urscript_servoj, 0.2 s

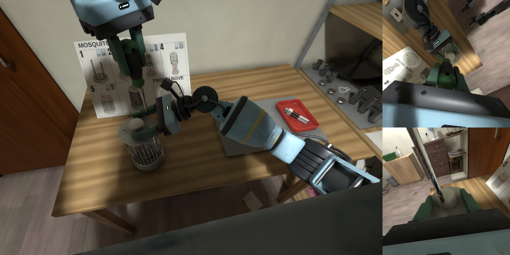R joints 69 20 -53 90 -82 49 -52, 511 72 946, 2 95 -31, 100 -3 -1, 66. L joints 136 13 -92 78 -69 97 -77, 511 34 1137, -1 0 -100, -61 79 0, 32. Torso joints 435. Base. Head -12 52. Camera 172 -15 1338, 60 -13 -79, -21 -98 0
servoj([1.1973, 0.3540, -0.9197, 1.5748, -1.4266, 0.8579, -0.9088]) # right
rq_move(102) # right
servoj([2.3716, 0.2336, -1.6053, 1.3618, -1.2008, 1.7016, -1.3387]) # left
rq_move(180) # left
set_torso([0.435])
set_base([0.000, 0.000, 0.0000])
set_head([-0.2087, 0.9090])

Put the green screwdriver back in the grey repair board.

servoj([1.1980, 0.3956, -0.8998, 1.6106, -1.4055, 0.8760, -0.9010]) # right
servoj([2.4165, 0.2344, -1.6707, 1.3701, -1.1493, 1.6552, -0.8848]) # left
rq_move(255) # left
set_base([0.000, 0.000, 0.0001])
